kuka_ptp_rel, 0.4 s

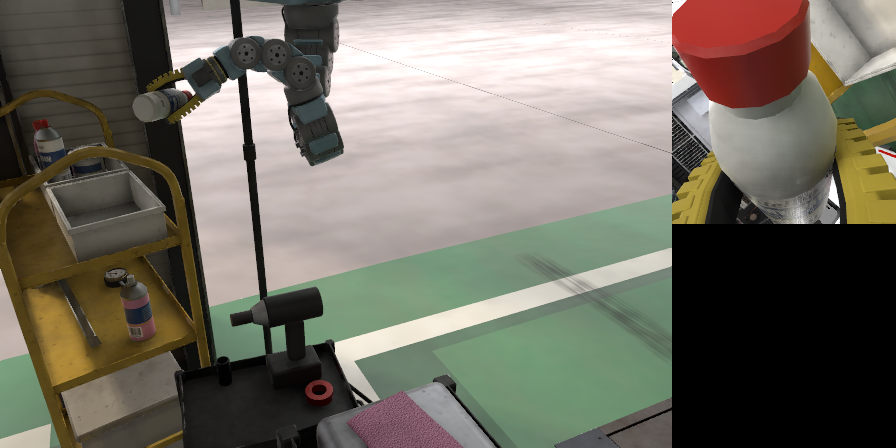R joints 47 17 -15 33 -81 -33 102, 310 -546 1290, -20 -88 -43, 42 32 -85, 56. Torso joints 292. Base. Camera 1531 -939 1590, -73 52 -44, 59 81 -2

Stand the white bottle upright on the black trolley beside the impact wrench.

PTP_REL {A1 -1.60, A2 0.48, A3 -4.98, A4 -1.83, A5 -6.03, A6 2.27, A7 -14.42}
GRIP(46.5)
SET_torso({t1 -10.6})
